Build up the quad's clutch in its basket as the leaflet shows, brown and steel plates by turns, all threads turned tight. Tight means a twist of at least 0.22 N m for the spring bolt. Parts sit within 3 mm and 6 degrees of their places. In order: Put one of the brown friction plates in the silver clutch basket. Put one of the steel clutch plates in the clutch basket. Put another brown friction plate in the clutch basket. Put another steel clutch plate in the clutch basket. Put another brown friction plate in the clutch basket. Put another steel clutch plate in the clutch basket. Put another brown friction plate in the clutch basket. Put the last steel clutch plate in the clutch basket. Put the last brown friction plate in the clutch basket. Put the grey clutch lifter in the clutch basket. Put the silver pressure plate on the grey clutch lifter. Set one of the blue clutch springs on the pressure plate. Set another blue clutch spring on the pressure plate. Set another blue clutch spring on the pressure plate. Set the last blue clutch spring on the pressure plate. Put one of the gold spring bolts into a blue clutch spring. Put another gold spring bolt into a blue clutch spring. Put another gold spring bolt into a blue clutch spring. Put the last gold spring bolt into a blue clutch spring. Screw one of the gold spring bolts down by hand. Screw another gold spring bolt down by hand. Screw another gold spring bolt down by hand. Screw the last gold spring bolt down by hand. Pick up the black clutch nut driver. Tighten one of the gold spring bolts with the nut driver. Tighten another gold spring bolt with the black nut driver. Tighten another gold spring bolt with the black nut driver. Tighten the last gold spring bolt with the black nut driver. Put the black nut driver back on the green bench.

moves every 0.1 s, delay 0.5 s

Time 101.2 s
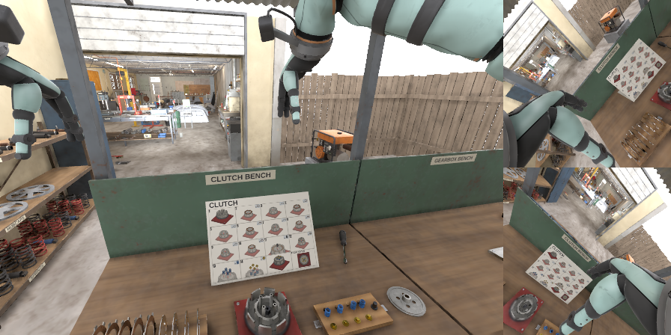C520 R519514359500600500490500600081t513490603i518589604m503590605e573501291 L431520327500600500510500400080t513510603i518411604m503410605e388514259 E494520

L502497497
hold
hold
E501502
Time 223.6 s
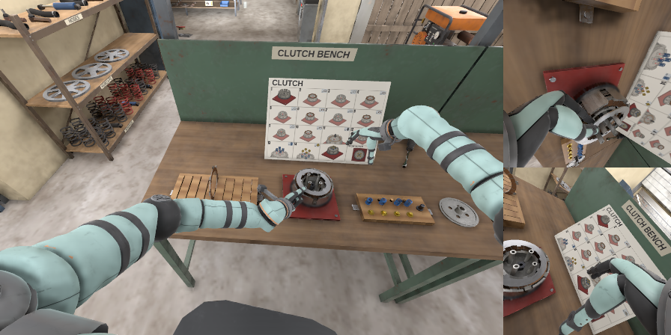C548 R588624379500600500461500592081t513490603i518589604m503590605e604575285 L546654361574483566485402491000t513469605i514457604m506462553e452602306 E511547

L483479489496497497500t499503500i499497501m500499503
L479477490491493495500i500501500m500499503
L476479492486489492500m500500502
L474481494482486490500t500501500m500500502
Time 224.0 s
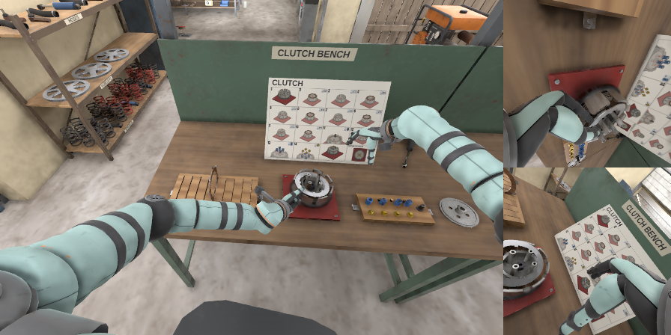C548 R588624378500600500461500592081t513490603i518589604m503590605e604575285 L543653359573483566485402491005t513473605i513449605m506463556e448603306 E511547

L472483495479484489500
L471483496479483488500i500501500m500500501
L472482497479483488500
L472483496478483488500
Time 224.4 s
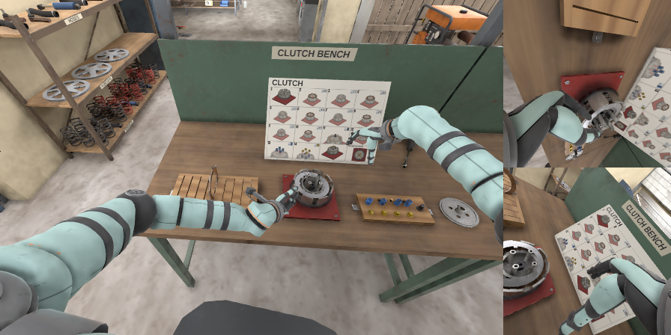C548 R588624378500600500461500592081t513490603i518589604m503590605e604575285 L536646355568486572481402498010t513475605i512442606m505463560e438600308 E511547

L472483497478483488500
L472483497479483489500
L471483498479483489500
L470486500478483488500
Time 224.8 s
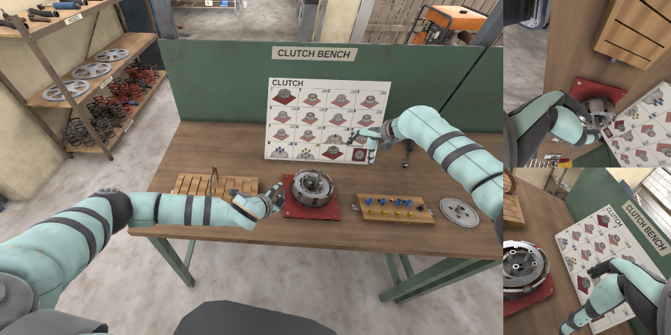C548 R588624378500600500461500592081t513490603i518589604m503590605e604575285 L523639353548501588464409521010t512476605i513444605m505463562e426598307 E511547

L469489503478483488500
L468494506479483489500
L467498509479483489500
L466500511478483489500
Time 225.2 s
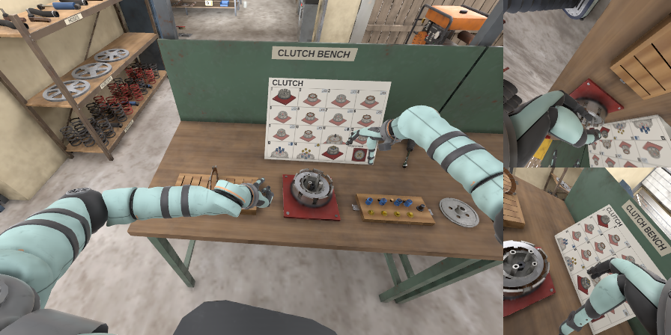C548 R589624378500600500461500592081t513490603i518589604m503590605e604575285 L510633352527525593442427536010t512476605i513445605m505463562e416595306 E511547

L465501511478484489500
L465501511479484489500
L465502511479483489500
L467504511480484489500
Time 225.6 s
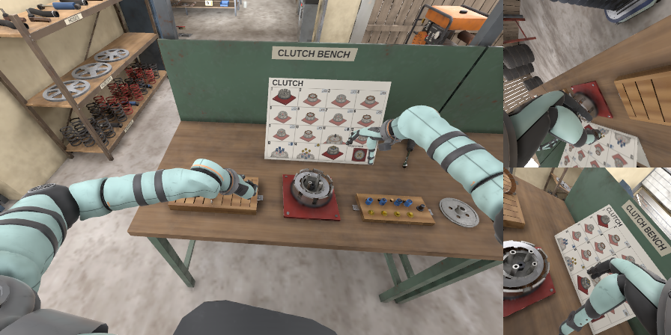C548 R589624378500600500461500592081t513490603i518589604m503590605e605575285 L496630353510552585421452538010t512476605i513445605m505463562e406589304 E511547

L471505511482486490500
L479510511487490493500
L487513509492494496500
L494510505496497498500
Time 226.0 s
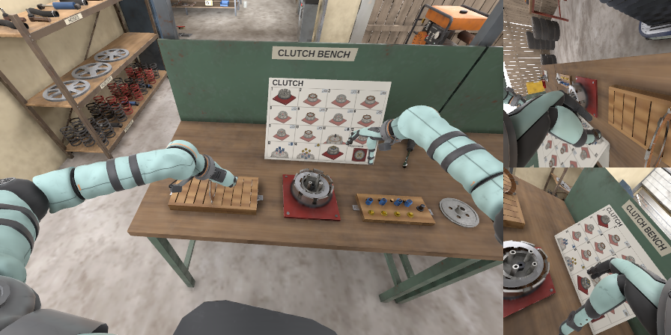C548 R589624378500600500461500592081t513490603i518589604m503590605e605575285 L480632358502577564406479528010t512476605i513445605m505463562e397581301 E511547

L499504501
L501501499
hold
L500499499
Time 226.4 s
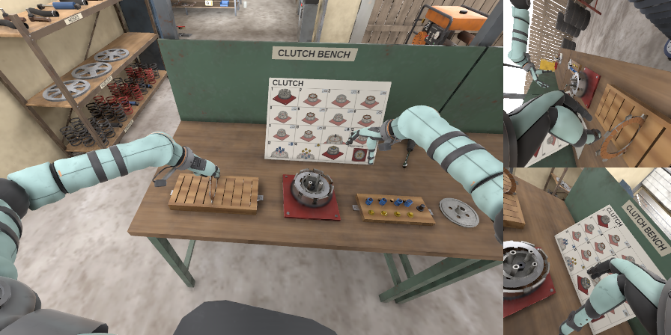C548 R589624378500600500461500592081t513490603i518589604m503590605e605575285 L468636363503591542401498510010t512476605i513445605m505463562e393579299 E511547

hold
hold
hold
hold
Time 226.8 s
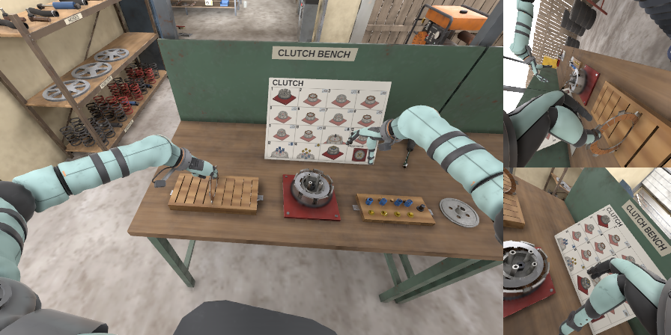C548 R589624378500600500461500592081t513490603i518589604m503590605e605574285 L466639364504592539400501508010t512476605i513445605m505463562e394581299 E511547

L501498499
hold
L501499498
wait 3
Rt504502501i500502499
Rt528520501i501511495m500507499
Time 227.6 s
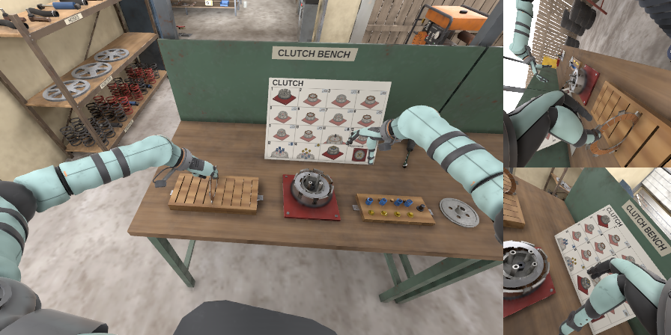C548 R589624378500600500461500592081t513490603i518589604m503590605e605574285 L466639364503592539400500508010t512476605i513445605m505463562e394581299 E511547

Rt548546491i502519490m500517496
Rt546568474i504528480m500532486
Rt515576461m500530483
Rt489559466m500517490
Rm500508493
Rt488512493i500501499m500501499
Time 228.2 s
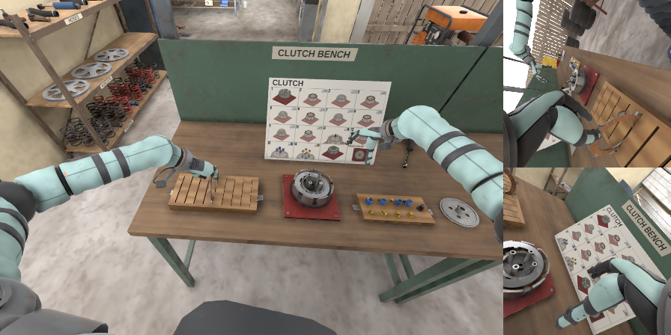C548 R589624378500600500461500592081t528498605i518594602m503593605e605574285 L466639364503592539400500508010t512476605i513445605m505463562e394581299 E511547

Rt495497503i495483512m500482511
Rt494483510i493456521m500439513
Rt486471510i493435516m501420489
Rt476463502i498443505m502434465
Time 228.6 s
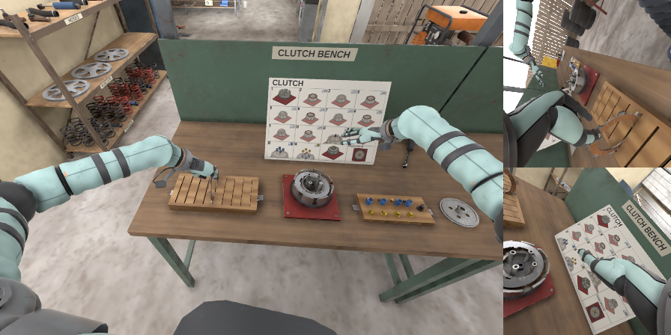C548 R589624378500600500461500592029t557578568i521616587m503625590e605574285 L466639364503592539400500508010t512476605i513445605m505463562e394581299 E511547

Rt476468495i500466498m502467460
Rt483478496i501487497
Rt491490496
Rt494496497i500498500
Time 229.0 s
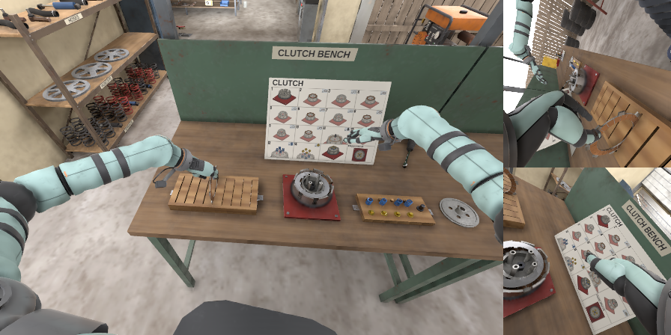C548 R589624378500600500461500592000t546575572i516587605m503587605e605574285 L466639364503592539400500508010t512476605i513445605m505463562e394581299 E511547

R495500496501500501500t497499498i500499500
R487503492502499502500t499499498
R478506488504499502500t499499498
R471508485505499502500
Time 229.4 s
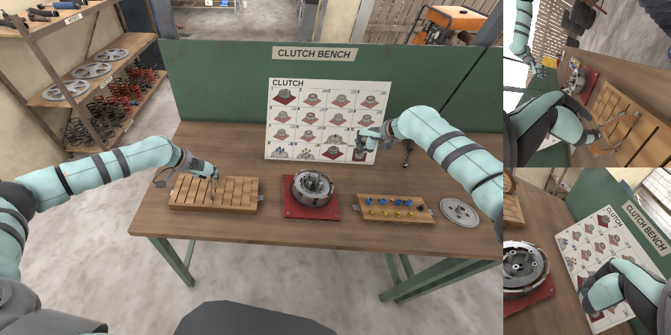C548 R589624378500600500461500592000t522539571i514542605m505537564e605575285 L466639364503592539400500508010t512476605i513445605m505463562e394581299 E511547

R467510484504499502500
R467511484504499502500 L500498499
R467512484504499502500
R467514484504499502500
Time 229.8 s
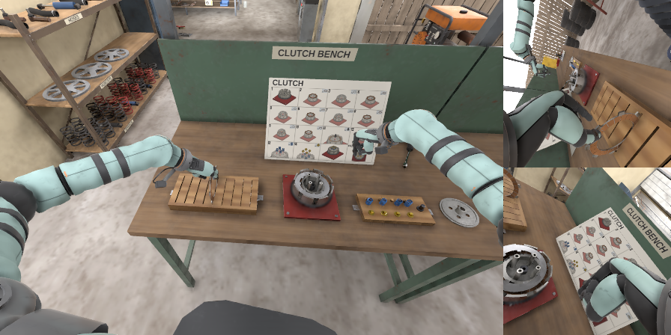C548 R585625376499600502461497592000t518537569i514541605m505537562e606576283 L466639364503592539400500508010t512476605i513445605m505463562e394581299 E511547

R468515484504499502500
R468515485504499503500
R469517485503499503500
R471519485503499502500
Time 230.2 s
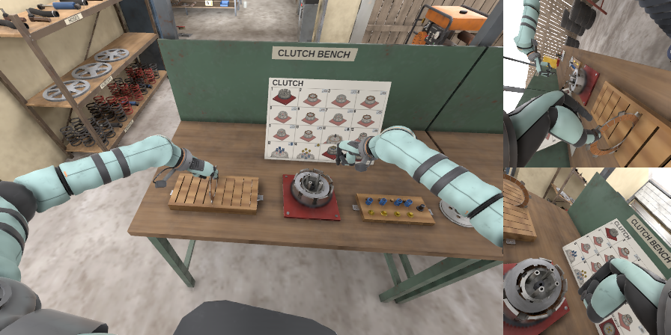C548 R570630370496600509460490591000t518537567i514541605m505537562e609581278 L466639364503592539400500508010t512476605i513445605m505463562e394581299 E511547

R475519487504499501500
R479520490504499501500
R484520492503499501500
R490518494
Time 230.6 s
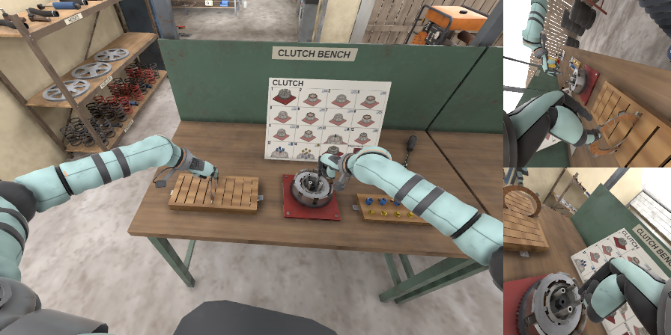C548 R556638364493599515459483590000t517537567i514541605m505537562e607589275 L467639364503592539400500508010t512476605i513445605m505463562e395581299 E511547

R495515496501500501500
R498513497
R500509499
R502506500
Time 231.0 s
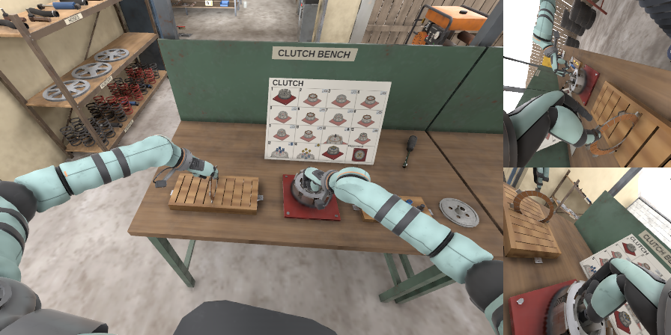C548 R545647360491598520458478588000t517537567i514541605m505537562e602599271 L467639364503592539400500508010t512476605i513445605m505463562e395581299 E511547

R502503500
R502501500
R503499501
R503498501
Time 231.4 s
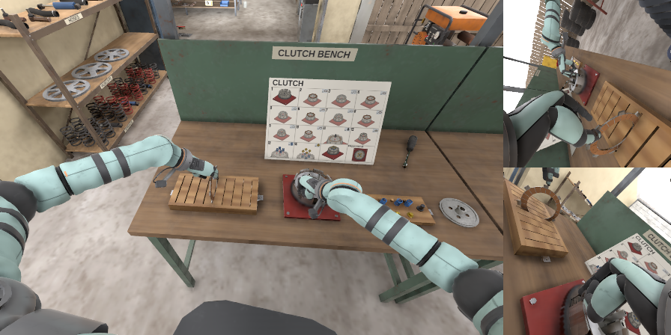C548 R543654359490597521458477588000t517537567i514541605m505537562e598603269 L467639364503592539400500508010t512476605i513445605m505463562e395581299 E511547

R502498501
R502498501
R502498501
R503498501
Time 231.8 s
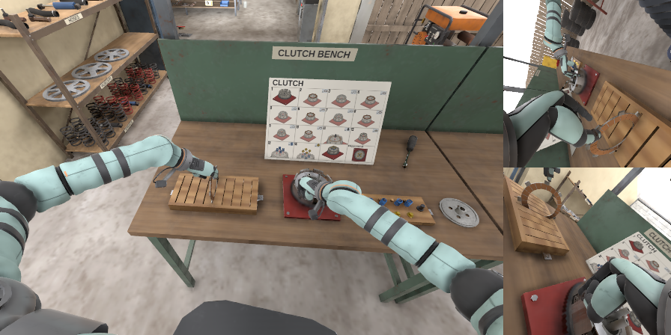C548 R543656359490597521458477588000t517537567i514541605m505537562e598604270 L467639364503592539400500508010t512476605i513445605m505463562e395581299 E511547

hold
hold
hold
hold
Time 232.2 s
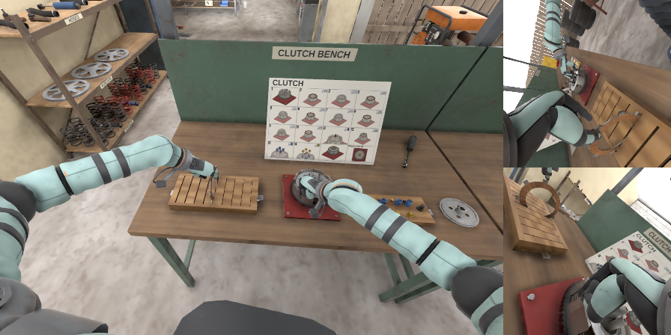C548 R544656360490597521458477588000t517537567i515540604m505537562e598603270 L467639364503592539400500508010t512476605i513445605m505463562e395581299 E511547

R499497498
R498496497
R498491497
R500486498
R502483500
R506482502499500499500
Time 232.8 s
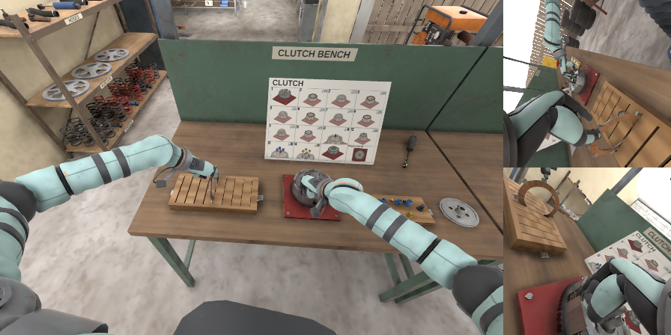C548 R545656361490597521458477588000t517537567i514540605m505537562e598602271 L467639364503592539400500508010t512476605i513445605m505463562e395581299 E511547

R512484505496501499500
R517487508495501498500
R520490510494501497500
R522491512493502497500
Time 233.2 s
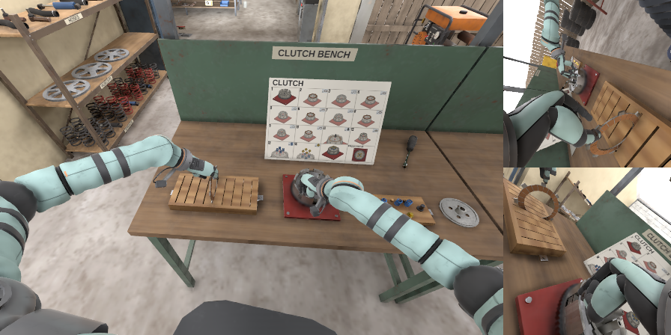C548 R544652360490597521458477588000t517537567i514540605m505537562e599602270 L467639364503592539400500508010t512476605i513445605m505463562e395581299 E511547

R523491512493502497500
R523490511493501497500
R522490512493502497500
R521491511494502497500
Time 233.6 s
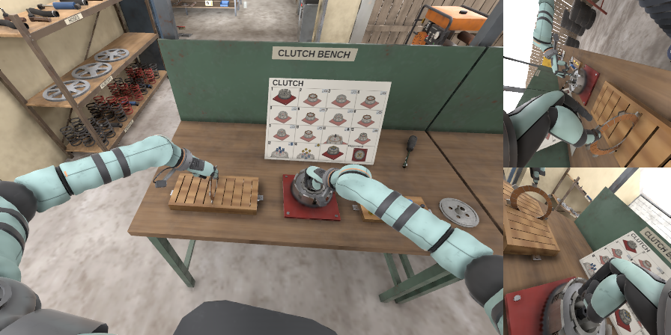C548 R549646363492598517458482589000t517537567i514540605m505537562e602596274 L467639364503592539400500508010t512476605i513445605m505463562e395581299 E511547

R513493506496501498500
R504494501499500499500
hold
R500497498
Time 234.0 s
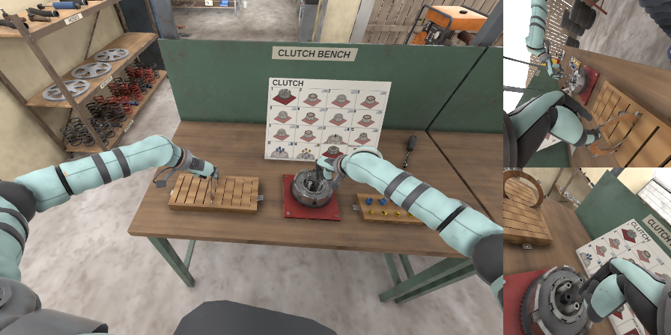C548 R559643368496600506460493591000t517537567i514540605m505537562e603588279 L467639364503592539400500508010t512476605i513445605m505463562e395581299 E511547

hold
R500498499
hold
hold
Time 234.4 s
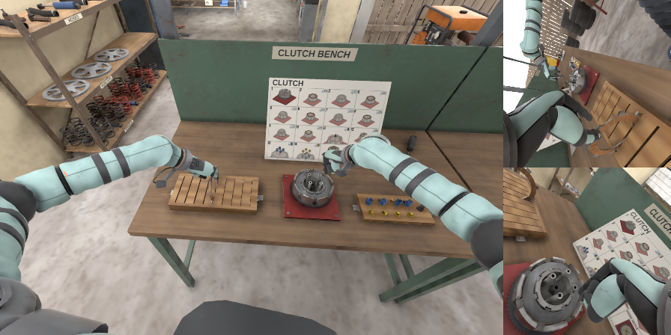C548 R565640371499600499461500592000t517537567i514540605m505537562e601585282 L467639364503592539400500508010t512476605i513445605m505463562e395581299 E511547

hold
R509492501
R519486504
R527481506
R534478508
R535476509
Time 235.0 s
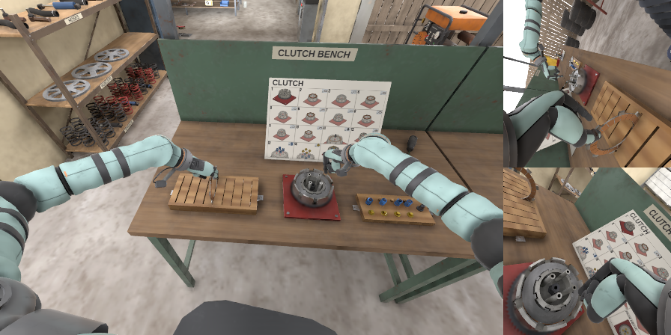C548 R565640371500600500461500592000t517537567i514540605m505537562e601584283 L467639364503592539400500508010t512476605i513445605m505463562e395581299 E511547

R534476508
R529479506
R521484505
R511491502
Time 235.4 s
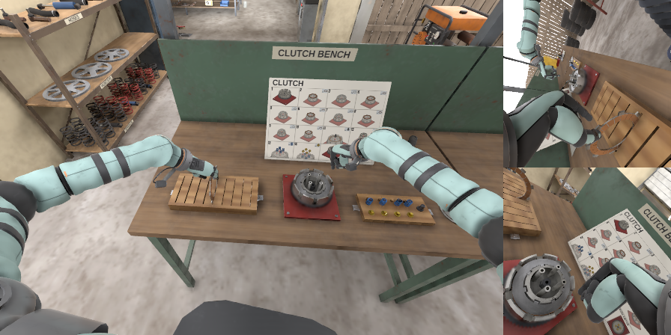C548 R572635373500600500461500592000t517537567i514540605m505537562e604581283 L467639364503592539400500508010t512476605i513445605m505463562e395581299 E511547

R503496500
hold
hold
R500498498
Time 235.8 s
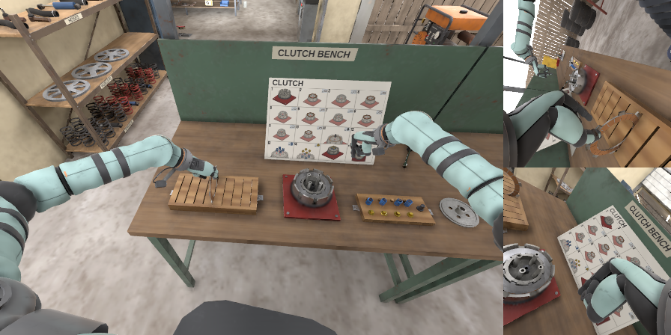C548 R586625377499600500461500592000t517537567i514540605m505537562e605576284 L466639364503592539400500508010t512476605i513445605m505463562e394581299 E511547

Rt500500507i499507502m500500504
Rt498493525i499523504m499504519
Rt496473536i502538502m498522536
Rt496457529i502536499m499544538
Rt497461514i502527497m501544524
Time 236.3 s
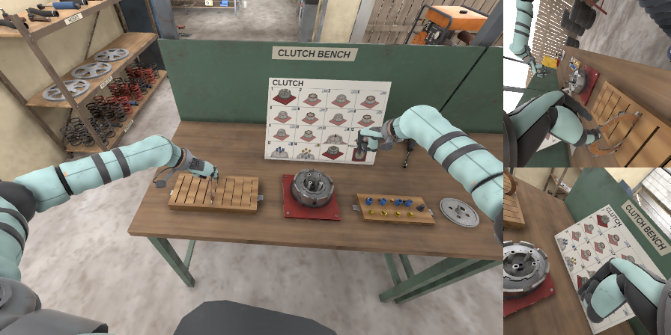C548 R589624378500600500461500592000t517537567i514540605m505537562e605575285 L466639364503592539400500508010t512476605i513445605m505463562e394581299 E511547

Rt499474500i502516496m499534507
Ri502508498m500517500
Rt500495499i502504499
hold
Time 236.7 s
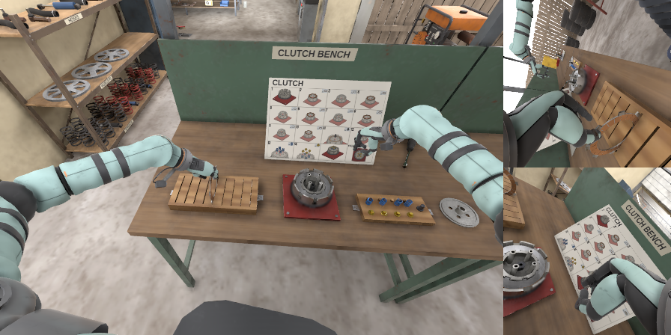C548 R589624378500600500461500592019t515524598i514568608m504546590e605575285 L466639364503592539400500508010t512476605i513445605m505463562e394581299 E511547

hold
Rm500501500
hold
hold
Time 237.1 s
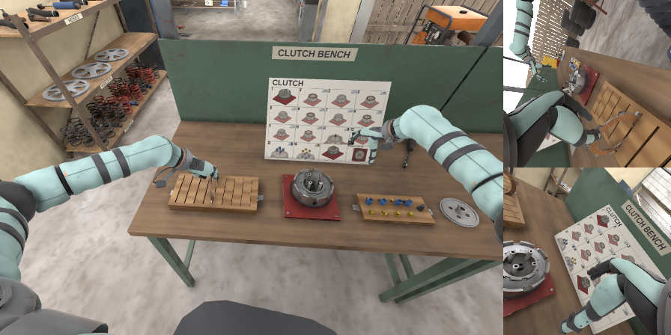C548 R589624378500600500461500592081t513491603i517589604m504588605e605575285 L466639364503592539400500508010t512476605i513445605m505463562e394581299 E511547

L500502502
L501506505
L501507505
L501507504
L500506503
L500505502
L500502501
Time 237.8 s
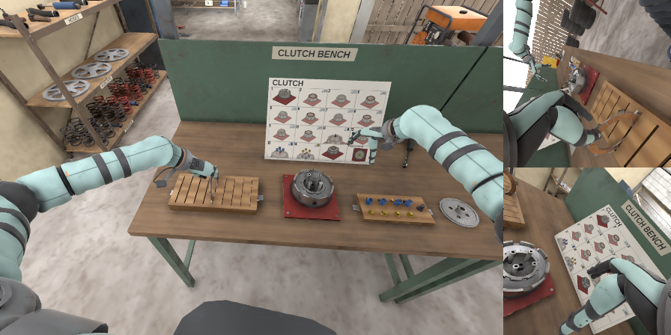C548 R589624378500600500461500592081t513490603i518589604m504590605e605575285 L466640365503592539400500508010t512476605i513445605m505463562e395581299 E511547

Lt500497500i500503500
Lt500494500i500505500
Li500505500
Lt500495500i500505500
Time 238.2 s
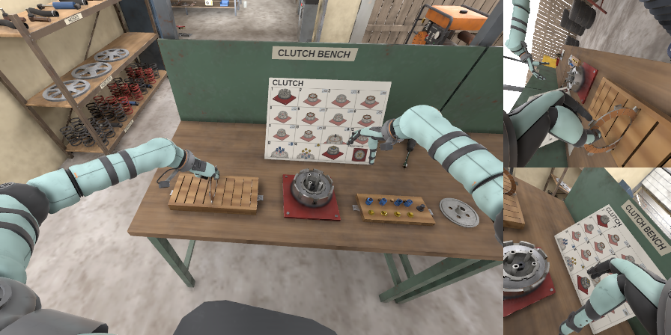C548 R589624378500600500461500592081t513490603i518589604m504590605e605575285 L467644367503592539400500508010t512476605i513445605m505463562e397584300 E511547

Lt500495500i501505500
Lt500495500i501505500
Lt500495500i501506500
Lt500495500i500505500
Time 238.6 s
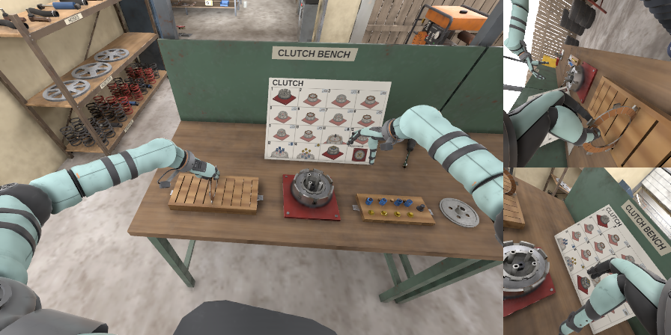C548 R589624378500600500461500592081t513490603i518589604m504590605e605575285 L467645368503592539400500508005t513473605i513448605m505463562e398585300 E511547

Lt500496498i500504498
Lt501492496i501508496m500500498
L500498499499499500500t501489495i502511495m500500497
L500492503494499501500i502510496
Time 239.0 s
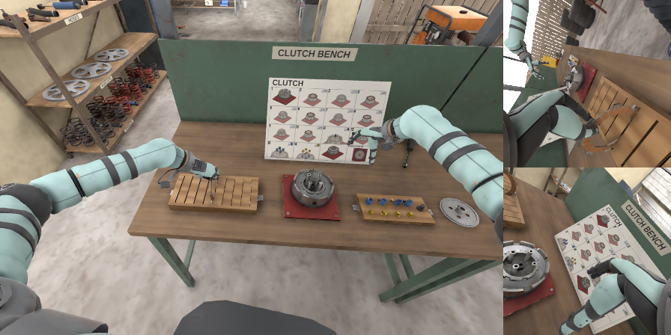C548 R589624378500600500461500592081t513490603i518589604m504590605e605575285 L467645368503592539400500508000t513468605i514453606m505463562e398585300 E511547

L501486507489500501500m500500497
L502482509485500501500
L501480510483500501500m500500497
L501476509484500501500
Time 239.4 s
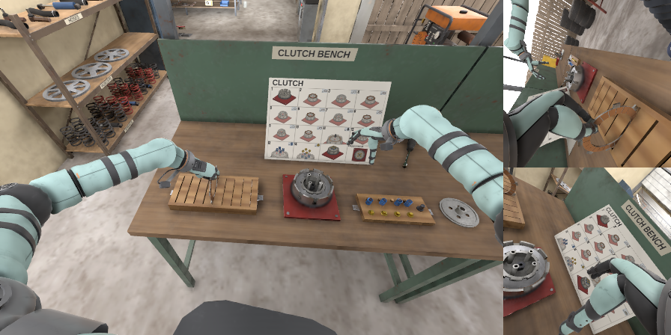C548 R589624378500600500461500592081t513490603i518589604m504590605e605575285 L467645368503592539400500508000t513466604i514455605m505463561e398585300 E511547

L501471508486500501500
L501463505489500501500m500500498
L501456502493500501500
L500451500497501501500
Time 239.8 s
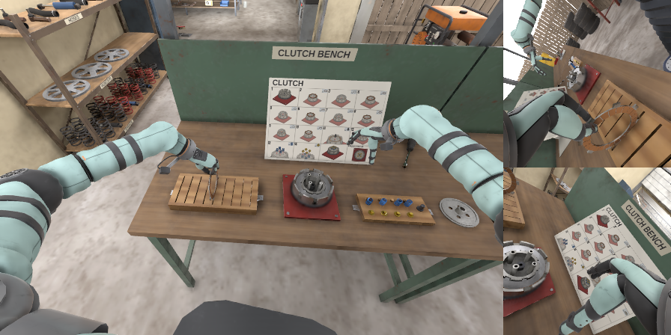C548 R589624378500600500461500592081t513490603i518589604m504590605e605575285 L467639371502598521400500507000t513466604i514455605m505463558e402581306 E511547

L501450499500502501500t502490497m500500498e499473506
L505459498501504503500e504476507
L510471497501507505500e511481509
L514485496501511507500e519490511
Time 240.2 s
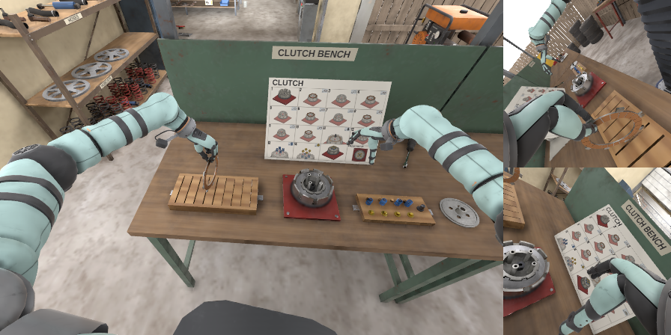C548 R589624378500600500461500592081t513490603i518589604m504590605e605575284 L467625373500600501400500507000t512466604i514455605m505463555e409574313 E511547

L518494496502514508500e524494512
L521498495503516510500
L522501494503517511500
L525501493505520512500
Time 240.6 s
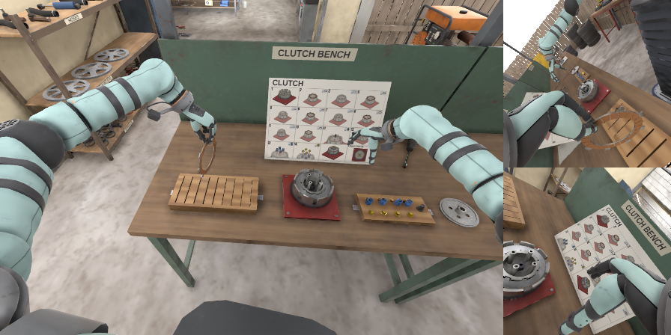C548 R589623378500600500461500592081t513490603i518589604m504590605e605575285 L469607374497600501401497512000t512465604i514455605m505463553e409563316 E511547

L528503492507522513500
L530504492509524513500
L530505492510525513500
L530506491512525512500
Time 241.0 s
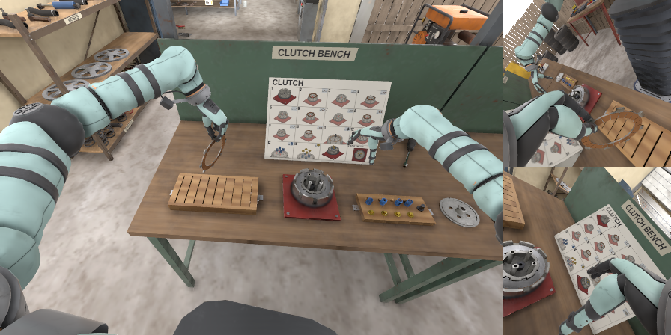C548 R589623378500600500461500592081t513490603i518589604m504590605e605575284 L476605372484598507407483533000t512465604i514455605m505463553e418558320 E511547

L529508491513525510500
L528508491513525509500
L528510491514525508500t503490496m500499499
L527511491515525506500
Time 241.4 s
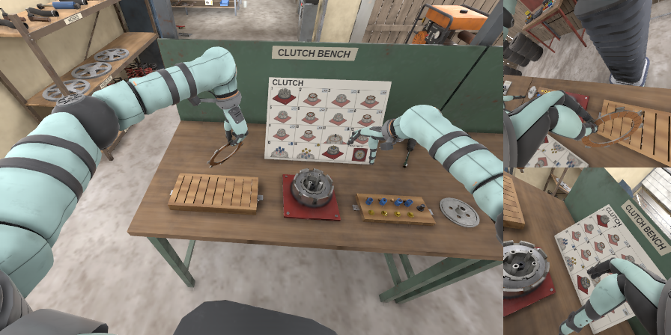C548 R589623378500600500461500592081t513490603i518589604m504590605e605575284 L488607370471592526429461559000t512465604i514455605m505463553e432557324 E511547

L527512491516525505500
L526514492517525503500
L526515492517525502500
L525516492516525500500
